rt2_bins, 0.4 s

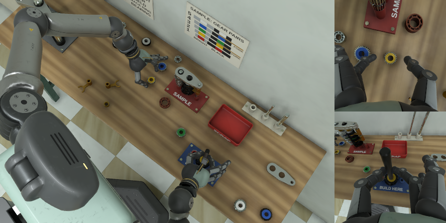R 445 -95 166, 77 28 -57, 35 -94 0, 9, tips 0 -16 145, 23 78 145, 0 10 146, -23 78 145. L 528 317 41, 16 -44 -88, -94 -34 0, 64, tips 0 42 145, 23 -100 131, 0 -40 147, -23 -100 131. Base. Camera 154 -229 1448, 22 26 -94, 76 -65 0

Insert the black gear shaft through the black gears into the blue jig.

0 130 128 118 129 130 128 255 128 128 128 128 128 128 128 128 128 128 128 128 128 128 128 128 128 128 124 128 128 128 128 128 128 128 128 128 128 128 128 128 128 128
